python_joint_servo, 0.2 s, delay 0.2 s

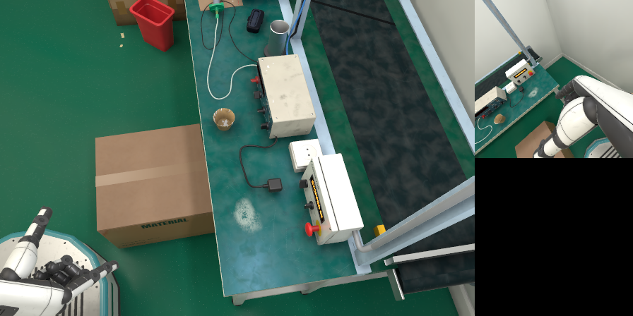R joints 22 -26 146 39 38 3, 485 7 1049, 34 71 -62, 65 -65 -39, 97, tips 21 -16 175, 22 143 178, 9 62 106, -14 56 95, -30 55 85. Torso joints 495. Camera 729 -187 1743, 10 43 -90, 99 -16 4
arm.servo_j([0.381, -0.454, 2.545, 0.674, 0.671, 0.056])
arm.gripper.move(0.097)
arm.move_thumb(0.021, -0.016, 0.175)
arm.move_index(0.022, 0.143, 0.178)
arm.move_middle(0.009, 0.062, 0.106)
arm.move_ring(-0.014, 0.056, 0.095)
arm.move_little(-0.030, 0.055, 0.085)
torso.move(0.495)

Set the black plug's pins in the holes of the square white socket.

arm.servo_j([0.380, -0.460, 2.544, 0.666, 0.674, 0.066])
arm.move_thumb(0.021, -0.015, 0.175)
arm.move_index(0.022, 0.148, 0.176)
arm.move_ring(-0.014, 0.058, 0.094)
arm.move_little(-0.029, 0.055, 0.085)
torso.move(0.451)
